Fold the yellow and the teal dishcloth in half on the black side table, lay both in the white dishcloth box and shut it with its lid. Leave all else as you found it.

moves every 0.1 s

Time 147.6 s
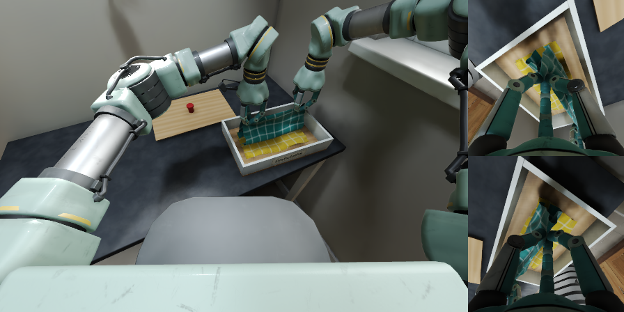C555 R559600376500600500535500406001t500491648i505506646m494508649e585515314 L513600359500600500465500594000t500507647i508494648m495496647e452552325

R512515465e541516488 L511516465
R510519467e538521489 L511520466
R510522469e536526490 L510523469
R509526471e532529491 L509526470e502517498
R509526473e528529492 L508527473
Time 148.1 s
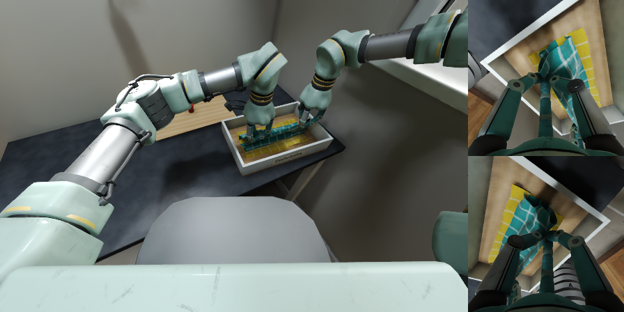C554 R564609363500600500535501406001t500491648i505506646m495508649e600522309 L518608346500600500465500594000t500507647i508494648m495496647e451560325

R507525477e523527493 L507525476
R506521481e517523495 L505522481
R504518485e512520497 L504518485
R503515488e509517498 L503515488
R502510491 L502511491
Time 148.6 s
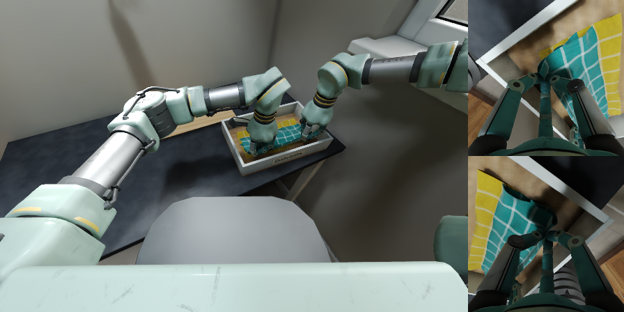C554 R566617357500600500535501406001t500491648i505506646m495508649e608530306 L520616340500600500465500594000t500507647i508494648m495496647e452566324

hold
hold
hold
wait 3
R499499499 L497498499
hold
